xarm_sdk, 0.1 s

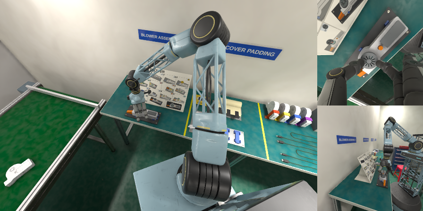R 649 107 903, 0 -1 -100, -100 1 0, 31, tips 0 -28 176, 30 102 174, 0 26 178, -30 102 174. Camera 11 178 1713, 59 -21 -78, -33 -94 0
arm.set_servo_cartesian([648.9, 107.3, 903.2, -179.8, -0.4, -90.8])
arm.set_gripper_position(172)
arm.move_thumb(0.0, -28.0, 176.1)
arm.move_index(30.3, 102.2, 173.9)
arm.move_middle(0.0, 26.2, 178.2)
arm.move_ring(-30.3, 101.9, 174.0)

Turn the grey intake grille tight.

arm.set_servo_cartesian([649.2, 107.7, 900.1, -179.8, 0.0, -114.8])
arm.set_gripper_position(91)
arm.move_thumb(0.0, -9.4, 169.3)
arm.move_index(30.3, 108.0, 169.3)
arm.move_middle(0.0, -1.3, 167.6)
arm.move_ring(-30.3, 108.5, 169.2)
